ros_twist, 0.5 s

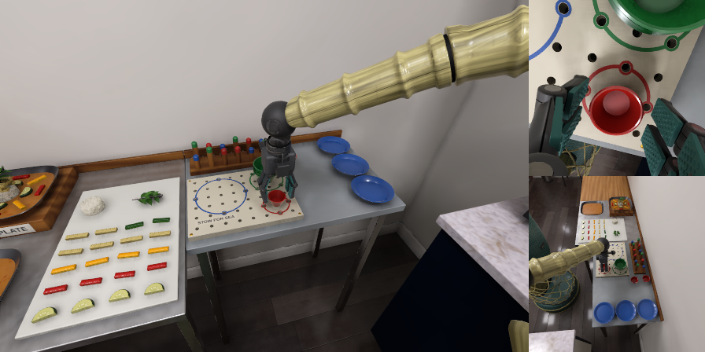R 671 -81 49, 0 0 -100, 18 -98 0, 67. Base. Head -4 39. Camera 136 -7 546, 77 -5 -63, -7 -100 0

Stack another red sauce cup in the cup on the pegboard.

twist: {linear: {x: 0.154, y: -0.050, z: 0.107}, angular: {x: -0.01, y: 0.00, z: 0.00}}
gripper: {position: 0.071}
cmd_vel: {linear: {x: 0.000, y: 0.000}, angular: {z: 0.000}}
head: {pan: 0.00, tilt: 0.00}
